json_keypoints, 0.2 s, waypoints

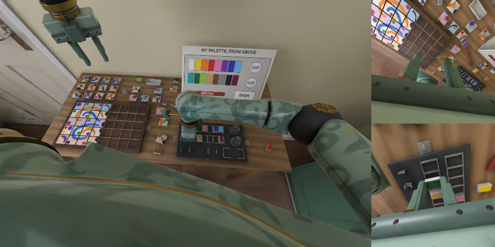R 340 79 51, 0 -1 -100, 97 25 0, 29. L 392 411 297, -1 0 -100, 65 -76 0, 44. Base. Camera 117 21 583, 44 15 -88, 31 -95 0
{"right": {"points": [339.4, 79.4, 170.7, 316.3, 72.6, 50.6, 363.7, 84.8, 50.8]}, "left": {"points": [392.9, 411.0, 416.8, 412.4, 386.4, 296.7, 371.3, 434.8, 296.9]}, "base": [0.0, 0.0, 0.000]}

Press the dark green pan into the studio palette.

{"right": {"points": [337.9, 80.5, 152.2, 328.9, 77.3, 32.1, 348.5, 82.3, 32.2]}, "left": {"points": [392.7, 411.3, 416.9, 412.2, 386.6, 296.8, 371.2, 435.1, 297.0]}, "base": [0.0, 0.5, -0.001]}
